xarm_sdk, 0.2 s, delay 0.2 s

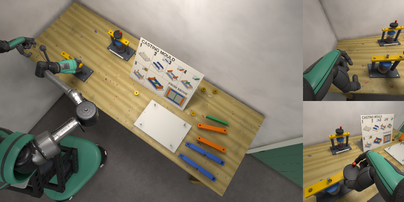R 567 -149 209, 46 18 -87, 37 -93 0, 33, tips 15 13 124, 15 79 125, 6 45 63, -10 42 56, -22 42 51. L 582 90 232, 2 -45 -89, -100 5 -5, 19, tips 17 -23 106, 17 -70 108, 6 -43 74, -10 -40 66, -21 -39 59. Base. Camera 81 -714 1282, 32 7 -95, 22 -98 0
right.set_servo_cartesian([567.0, -149.1, 209.1, 179.8, -29.3, 21.8])
right.set_gripper_position(295)
right.move_thumb(15.1, 13.5, 124.3)
right.move_index(15.0, 79.1, 125.4)
right.move_middle(6.4, 44.6, 62.9)
right.move_ring(-10.1, 42.2, 56.0)
right.move_little(-22.0, 42.1, 50.7)
left.set_servo_cartesian([582.0, 89.7, 231.8, -177.0, -26.5, -94.0])
left.set_gripper_position(165)
left.move_thumb(16.9, -23.1, 106.4)
left.move_index(16.9, -70.2, 107.8)
left.move_middle(6.4, -43.4, 74.2)
left.move_ring(-9.8, -40.3, 66.2)
left.move_little(-21.4, -39.3, 59.4)
base.move(0.0, 0.0, 0.0)

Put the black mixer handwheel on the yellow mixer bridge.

right.set_servo_cartesian([566.3, -151.0, 209.3, 179.9, -29.4, 21.8])
right.set_gripper_position(158)
right.move_thumb(16.1, 29.2, 122.4)
right.move_index(16.3, 64.2, 123.6)
right.move_middle(6.4, 44.6, 62.8)
right.move_ring(-10.6, 41.7, 56.7)
right.move_little(-21.6, 42.1, 50.5)
left.set_servo_cartesian([581.4, 87.8, 232.3, -176.9, -26.4, -94.0])
left.set_gripper_position(170)
left.move_thumb(16.9, -22.4, 106.7)
left.move_index(17.4, -70.1, 107.6)
left.move_middle(6.4, -43.4, 74.3)
left.move_ring(-9.8, -40.3, 65.5)
left.move_little(-21.0, -39.3, 59.5)
base.move(3.3, 23.1, 0.0)
